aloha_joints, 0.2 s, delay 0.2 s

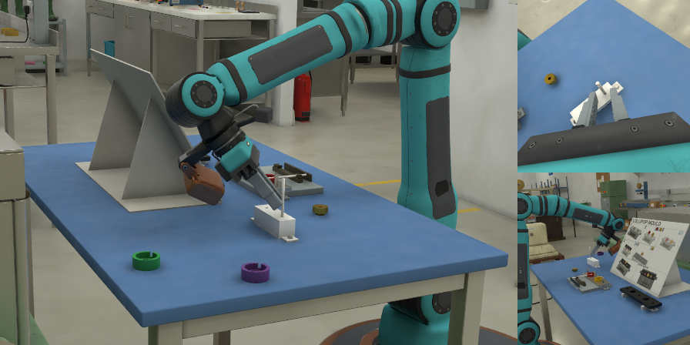R joints -13 1 108 23 104 36, 508 188 66, -59 26 -77, 40 91 0, 24. Camera 1091 1527 476, -37 -90 -24, -93 37 3
[-0.222, 0.020, 1.879, 0.404, 1.813, 0.620, 0.22]

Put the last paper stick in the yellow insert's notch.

[-0.232, 0.011, 1.912, 0.407, 1.786, 0.620, 0.22]
